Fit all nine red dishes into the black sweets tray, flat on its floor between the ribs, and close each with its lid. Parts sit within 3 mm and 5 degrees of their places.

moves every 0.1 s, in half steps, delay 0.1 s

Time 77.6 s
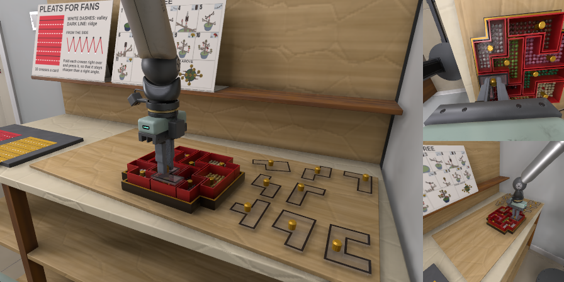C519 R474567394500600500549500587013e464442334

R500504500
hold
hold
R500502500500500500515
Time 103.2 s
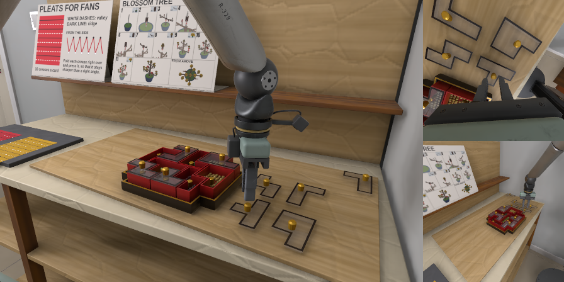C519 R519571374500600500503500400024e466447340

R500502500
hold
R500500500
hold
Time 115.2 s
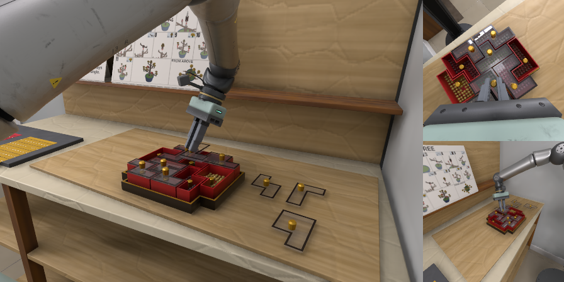C519 R486563417463591478448500586013e492473348

R500500500
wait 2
R500506500
R499514498499500498500
R499516498
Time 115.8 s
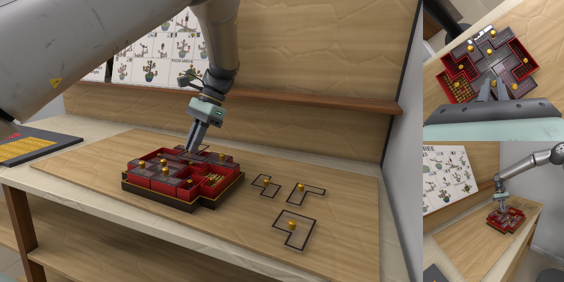C519 R486564417463591479449500586013e492474349

R500514500
R500512500
R500510500
hold
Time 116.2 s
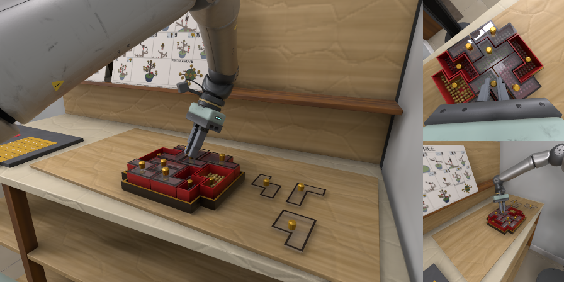C519 R486567417464591478449501586013e492475349

hold
R500502500500500500514
R500502500500500500511
hold
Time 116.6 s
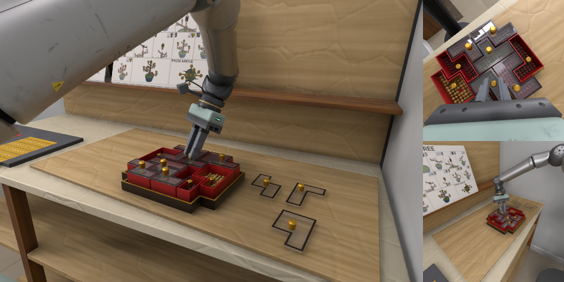C519 R486568417464591478449500586027e492475350

hold
R500498500
R500488500
R503474500502502499500
R513462497502510496500
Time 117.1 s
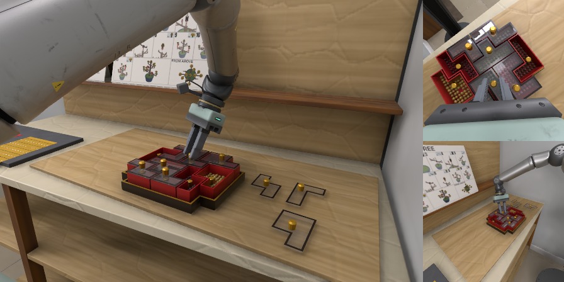C519 R486567417464591478449500586024e492475349

R528458490504522492500
R559470480506540485500
R587486470508556478500
R606498465507562474500
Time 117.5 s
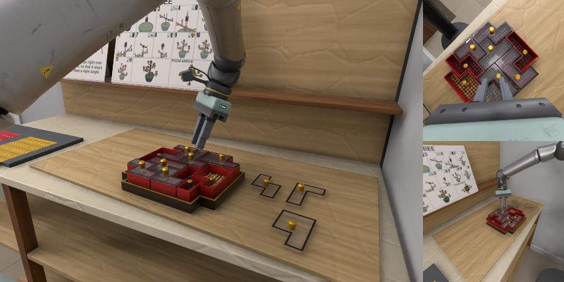C519 R493559415467594487465501594024e492467343

R616504462504566473500
R619520462498566473500
R614534463496564473500
R594544469494558474500
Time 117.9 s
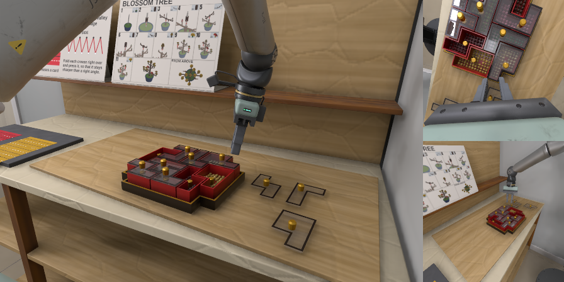C519 R518561406484599501513501599024e492460334

R571548476493548479500
R541540487494530487500
R517526496498514494500
R504512499
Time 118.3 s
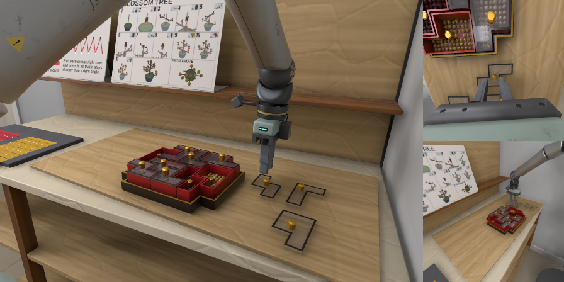C519 R534570401499600500547500588024e492463337

R500504500
hold
hold
hold
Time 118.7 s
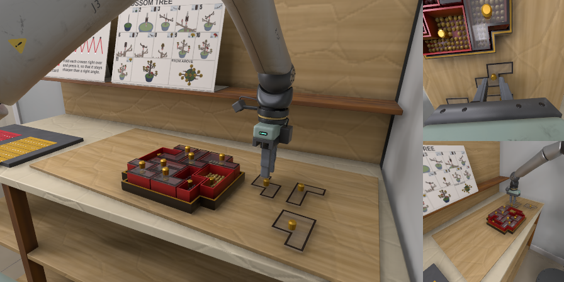C519 R534571401500600500549500587024e492463338

R500510500
R498522501
R498528501
R500526500
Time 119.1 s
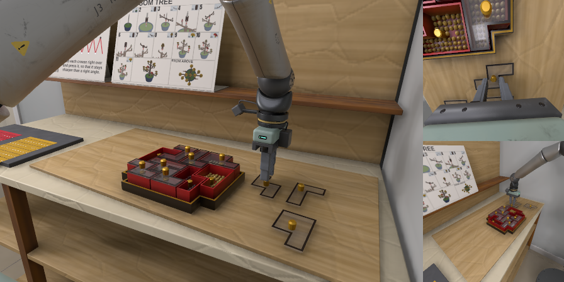C519 R534574401500600500549500587024e493464339

R500520500
R500512500
R500506500
R500504500500500500476
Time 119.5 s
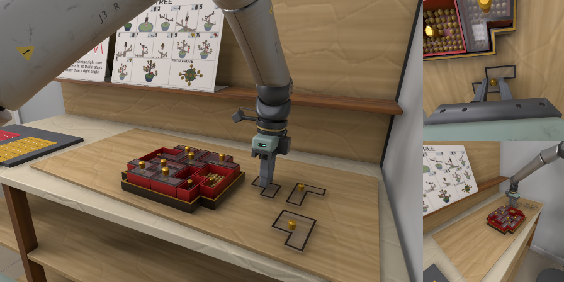C519 R534578401500600500549500587024e494467340

hold
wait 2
R500498500
R500488500
R497472500
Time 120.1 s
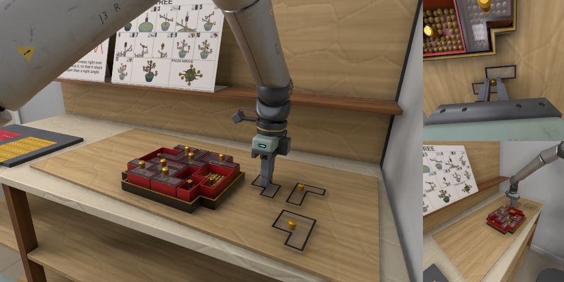C519 R534578401500600500549500587013e494467340

R487446497
R472426494
R443424487
R418434482
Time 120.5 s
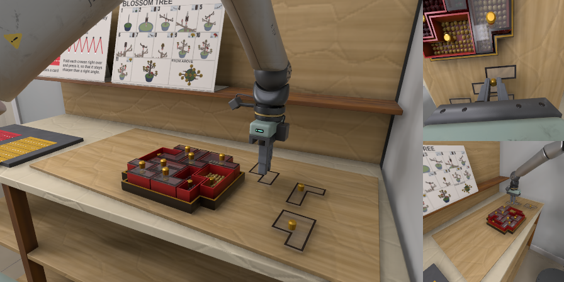C519 R531568401500600500549500587013e489460337

R397456479
R389482478
R387504476
R393518477
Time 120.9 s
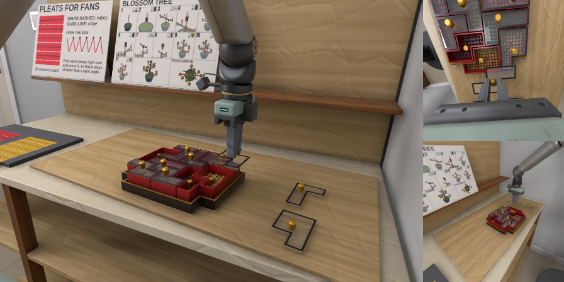C519 R510558396500600501549499587013e476446330

R411524480
R430526485
R460520492
R485514497
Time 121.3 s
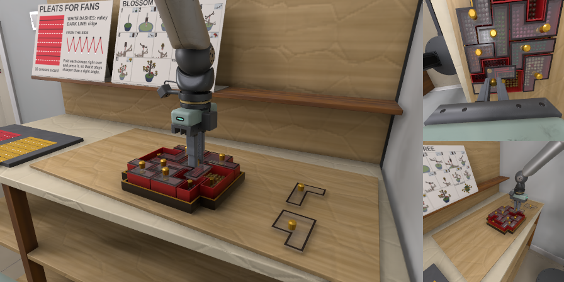C519 R490562392500600500549500587013e468442330

hold
R500502500
hold
hold
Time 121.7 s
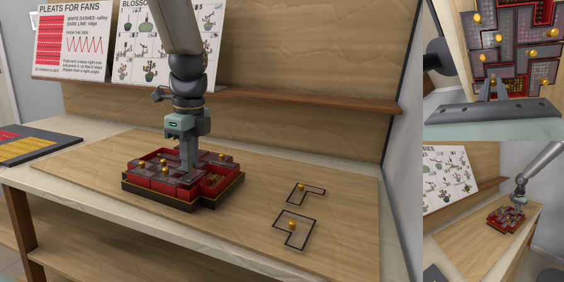C519 R488564392500600500549500587013e468442330

hold
R500508500
R500514500
R500516500
R500514500
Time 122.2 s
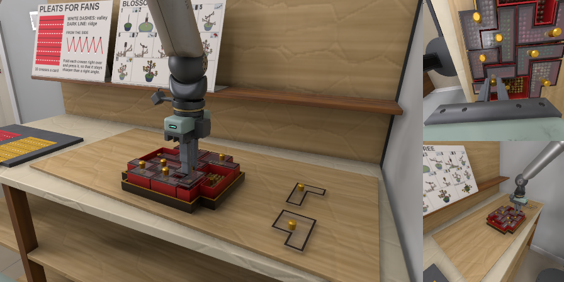C519 R488566392500600500549500587013e468443331

R500512500
R500510500
hold
hold
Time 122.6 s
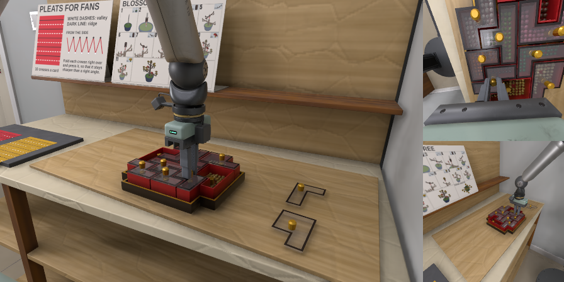C519 R488568392500600500549500587013e469444332

R500502500500500500514
R500502500500500500511
hold
hold
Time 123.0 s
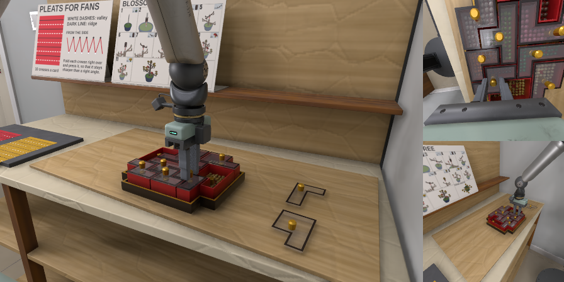C519 R488569392500600500549500587024e469444333

R497494500
R497482500
R505468496
R518458490
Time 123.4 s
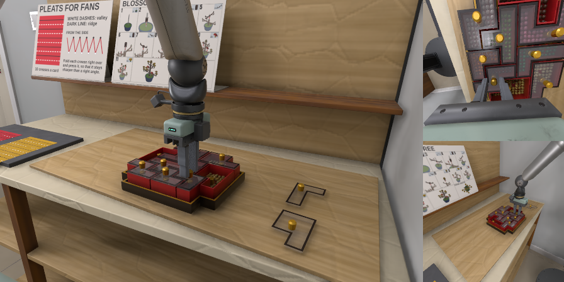C519 R488566391500600500549500587024e468443332

R538462477
R562480462500502500500
R580494450
R592498442500502500500
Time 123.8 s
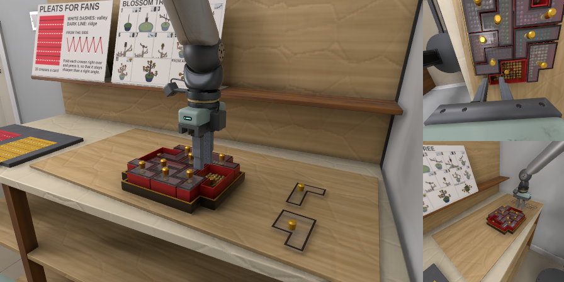C519 R498560385500600500549500587024e469440325

R599502437500504500500
R600510436
R599520437499502498500
R596530437499502498500
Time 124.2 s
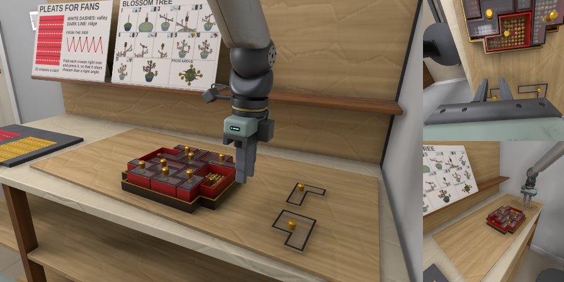C519 R520561372500600500551500586024e477442319

R586538445500502500500
R570540456500502500500
R546534470
R523522487
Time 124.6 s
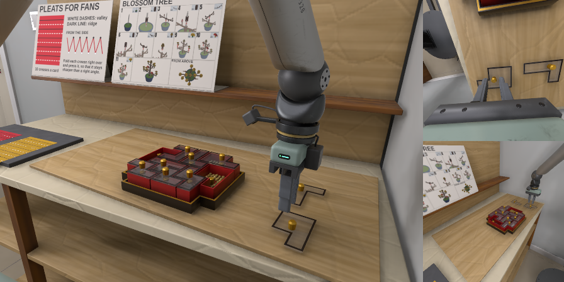C519 R537569360500600500552500585024e488448316

R506512495
hold
R500500500
hold
hold
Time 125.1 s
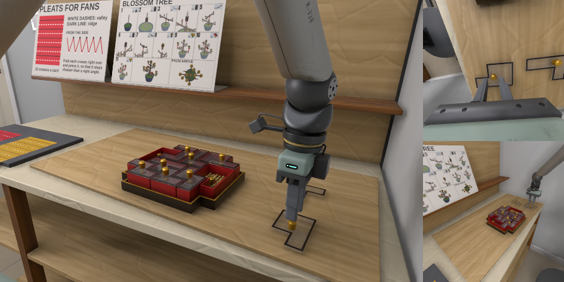C519 R539571359500600500552500585024e490450316

hold
R500512500
R500522500
R500526503500502500500
R498524501
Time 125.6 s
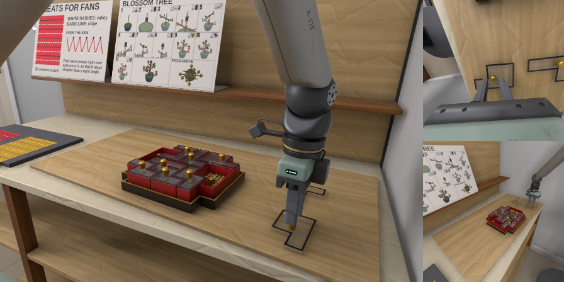C519 R539574359500600500553500585024e491451316

R500520500
R502514499
R500508500
R500504500500500500476
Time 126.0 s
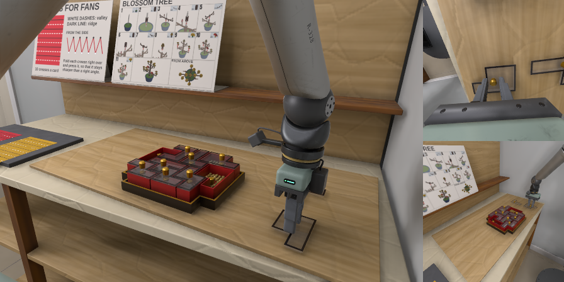C519 R539578359500600500553500585024e493453318

hold
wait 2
R498498501
R489486509
R477470522500498500500
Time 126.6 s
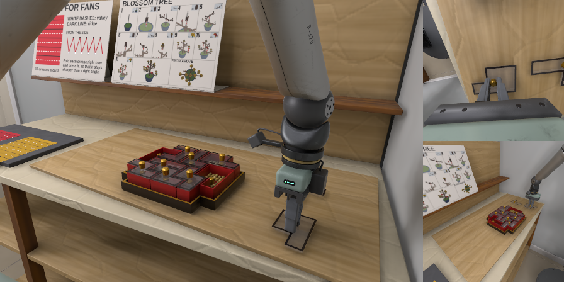C519 R539578359500600500553500585013e493453318

R454448545
R432432566500498500500
R415434580500496500500
R408450586
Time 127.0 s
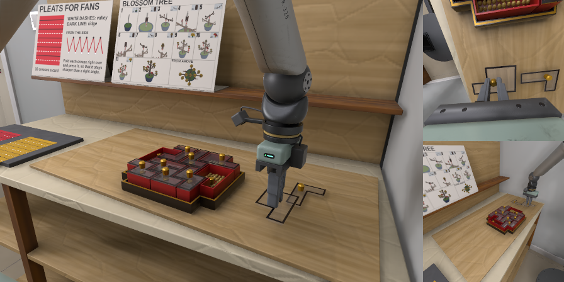C519 R529568369500600500552500585013e485447320

R405474589500498500500
R409496585500496500500
R426510571
R445516553
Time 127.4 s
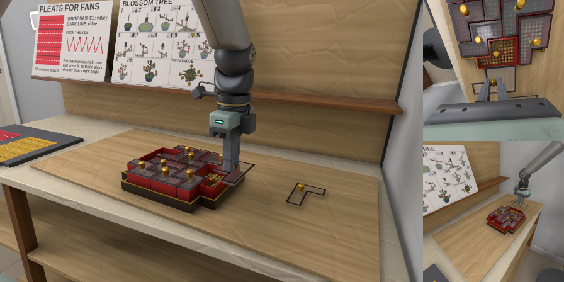C519 R509561388501600500550500587013e475444327

R469512531
R487508513
R497504503
hold
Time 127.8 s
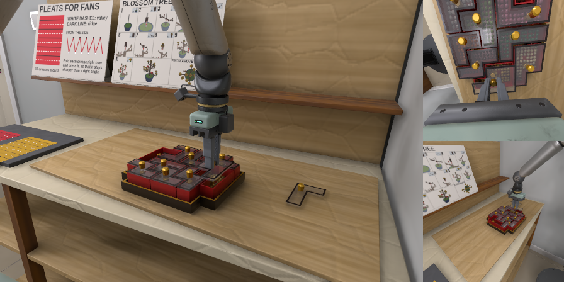C519 R501564395501600500549500587013e473446333

hold
hold
hold
R499508498500498500500
R499516498
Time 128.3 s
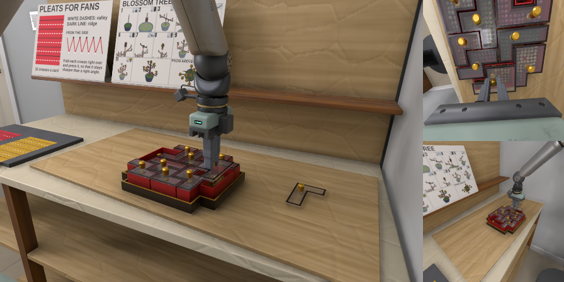C519 R501564395500600500549500587013e473446333

R499518498
R500514500
R502512499
R502510499
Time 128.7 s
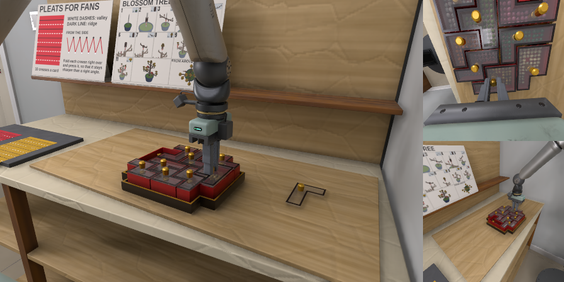C519 R500568395500600500549500587013e474447334

hold
hold
R500502500501500502514
R500502500501500502511
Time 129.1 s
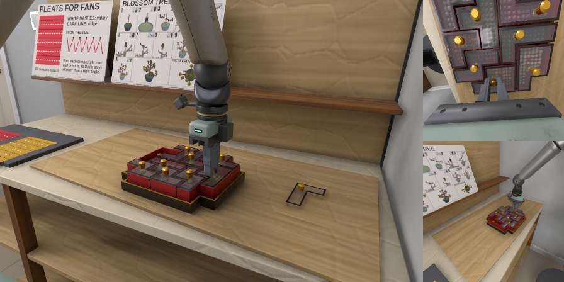C519 R500569395500600500549500587019e475448334

hold
hold
R500492500
R500482500
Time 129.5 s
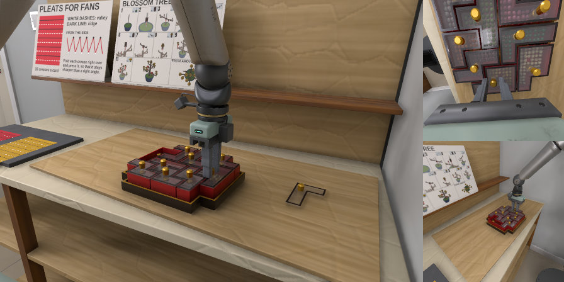C519 R500569395500600500549500587024e475448334

R508468501
R521458501
R547464500
R581482501
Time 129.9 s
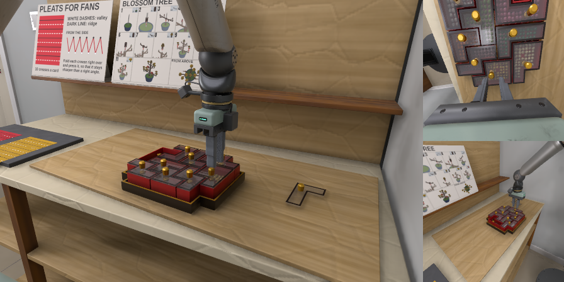C519 R504561395500600500549500587024e474446331

R609496504
R626502502
R631512501
R632526500
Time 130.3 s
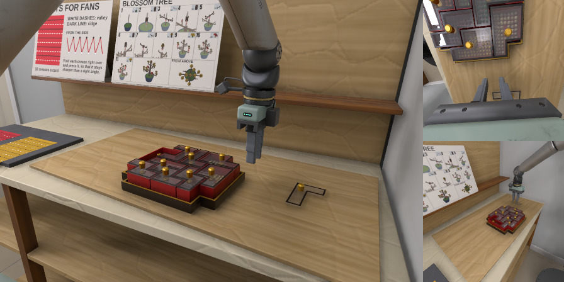C519 R528560395499600500549500587024e484452331

R617536500
R594544501
R561542502500502497500
R530530501
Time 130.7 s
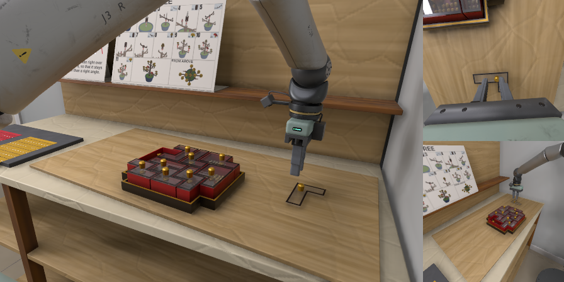C519 R552569395499600500549501587024e498467334

R508516504
R501506502
hold
hold
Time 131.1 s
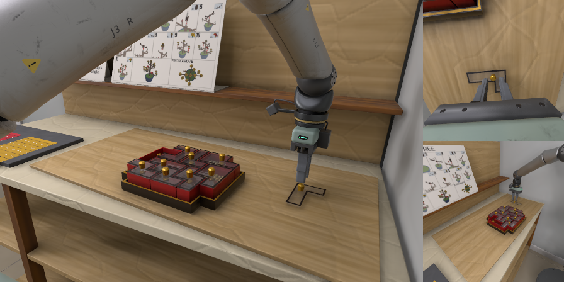C519 R554572396500600500549500587024e500471336

hold
hold
R500510500
R500520500
R500526500
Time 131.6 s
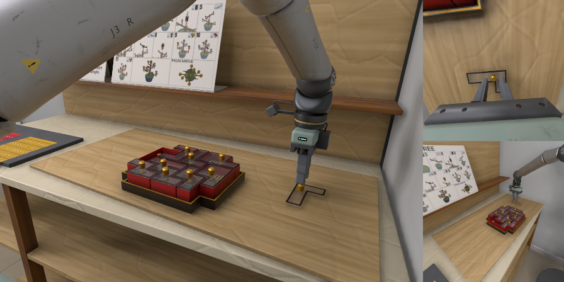C519 R554573396500600500549500587024e501472336

R500524500
R500520500
R500512500
R500506500
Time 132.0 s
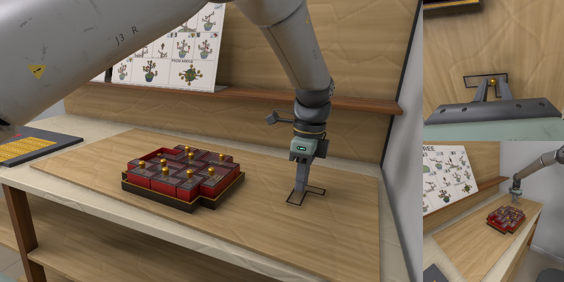C519 R554578396500600500549500587024e502474337

R500504500500500500476
hold
hold
hold
hold
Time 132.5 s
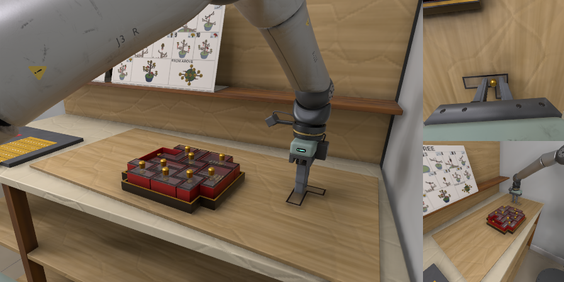C519 R554579396500600500549500587024e502474337

hold
hold
hold
R498498501
R488488505
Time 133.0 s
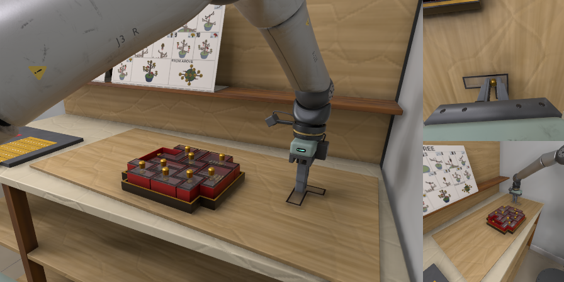C519 R554579396500600500549500587013e502474337

R472472510
R445446522
R420426532
R398422540
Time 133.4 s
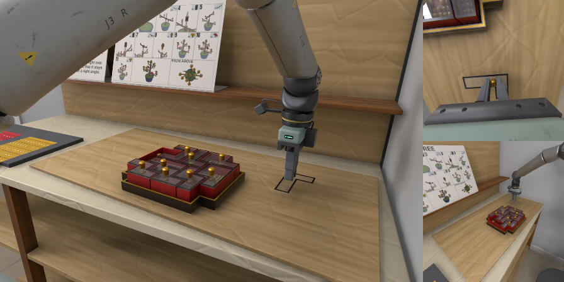C519 R545570399500600500550500587013e498469337

R388432543
R385456546
R385478546
R386494544
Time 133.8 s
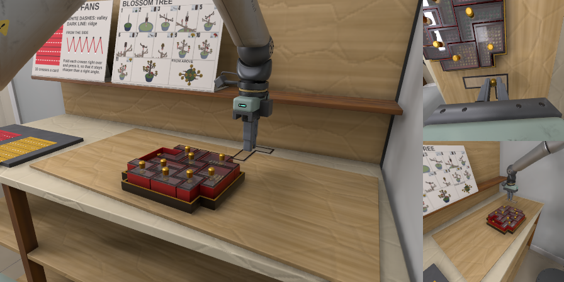C519 R520558409501600500549500587013e484456338

R386498544
R385498546
R385500546
R386500544
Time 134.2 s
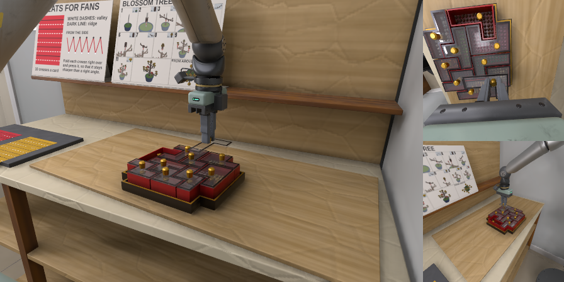C519 R495557419500600500549500587013e473453343

R389500545501498502500
R395502542
R408508536
R435520525
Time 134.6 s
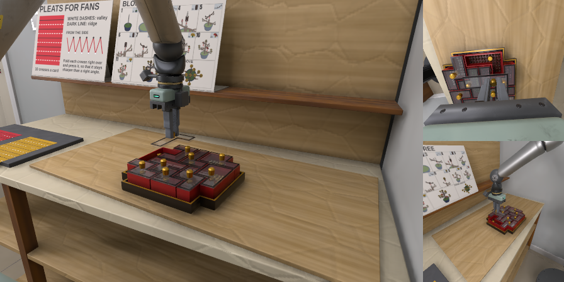C519 R471557428500600500549500587013e463453349

R463530515
R485530507
R494522502
hold
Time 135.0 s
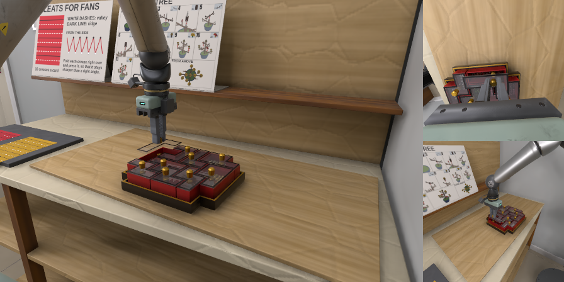C519 R464563431500600500549500587013e460456354

hold
R502500499
hold
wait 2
R498508501499500498500
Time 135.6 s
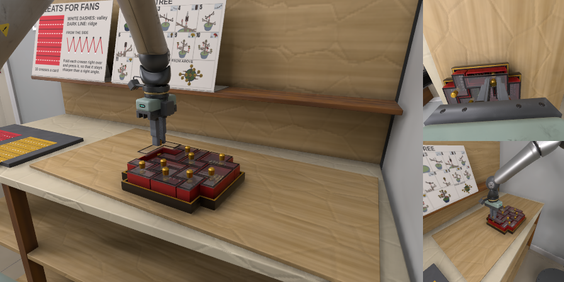C519 R464564431500600500549500587013e460456355

R498516501
R501518502
R502516499
R500514500
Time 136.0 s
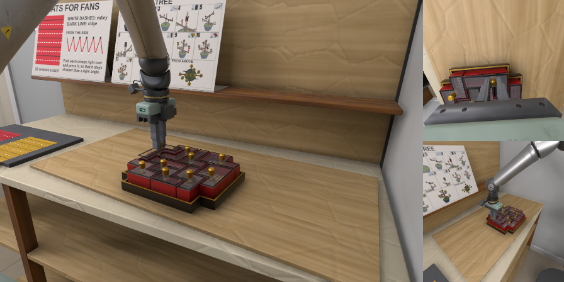C519 R464567431500600500549500587013e460457356

R500510500
hold
R500502500500500500500
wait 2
R500502500500500500514
R500502500500500500511
